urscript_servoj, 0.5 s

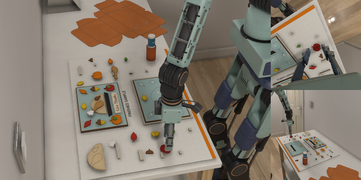R joints -26 48 8 103 -12 30 -126, 444 264 64, 0 0 -100, 21 98 0, 51. Torso joints 439. Base. Camera 711 1060 1018, -14 -74 -66, -98 20 -1
servoj([-0.4553, 0.8366, 0.1446, 1.7965, -0.2157, 0.5228, -2.1919])
rq_move(161)
set_torso([0.439])
set_base([0.000, 0.000, 0.0000])

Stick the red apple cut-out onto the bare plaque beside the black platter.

servoj([-0.4524, 0.8614, 0.1489, 1.7904, -0.2317, 0.5072, -2.2109])
